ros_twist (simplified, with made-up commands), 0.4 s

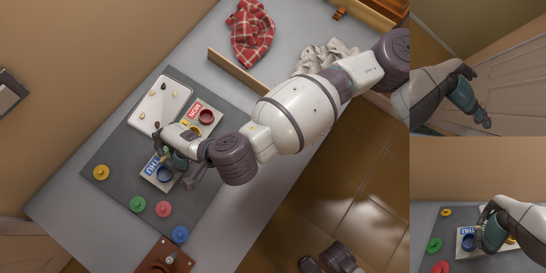R 751 209 78, 8 41 -91, 99 -14 2, 1, tips 24 42 133, 27 71 134, 9 55 81. L 493 656 439, 92 36 -18, 40 -81 43, 119, tips 21 14 152, 30 -130 154, 6 -130 154. Base. Camera 551 271 870, 22 -22 -95, -62 -78 4

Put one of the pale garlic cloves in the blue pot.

right_twist: {linear: {x: -0.046, y: 0.034, z: -0.018}, angular: {x: 0.16, y: -0.05, z: 0.11}}
right_gripper: {position: 0.000}
right_thumb: {thumb_x: 0.000, thumb_y: 0.000, thumb_z: 0.000}
right_index: {index_x: 0.000, index_y: 0.000, index_z: 0.000}
right_middle: {middle_x: 0.000, middle_y: 0.000, middle_z: 0.000}
left_twist: {linear: {x: 0.000, y: 0.000, z: 0.000}, angular: {x: 0.00, y: 0.00, z: 0.00}}
left_gripper: {position: 0.119}
left_thumb: {thumb_x: 0.000, thumb_y: 0.000, thumb_z: 0.000}
left_index: {index_x: 0.000, index_y: 0.000, index_z: 0.000}
left_middle: {middle_x: 0.000, middle_y: 0.000, middle_z: 0.000}
cmd_vel: {linear: {x: 0.000, y: 0.000}, angular: {z: 0.000}}
